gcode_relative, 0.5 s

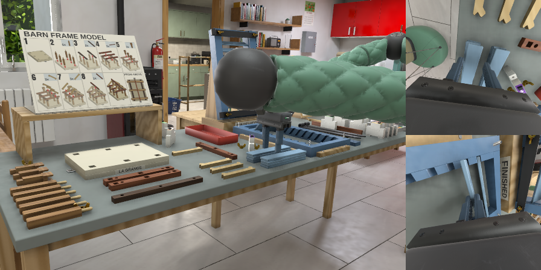R 860 35 72, 57 1 -82, 82 1 57, 7. L 581 333 66, 0 0 -100, 100 -1 0, 46. Base. Camera -177 1186 364, 78 -58 -23, -59 -80 3

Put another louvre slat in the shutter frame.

T1 G91 G1 X17.7 Y-0.5 Z-24.8 A0.0 B0.0 C0.0 S0.0
T2 G91 G1 X-1.7 Y-0.4 Z-22.8
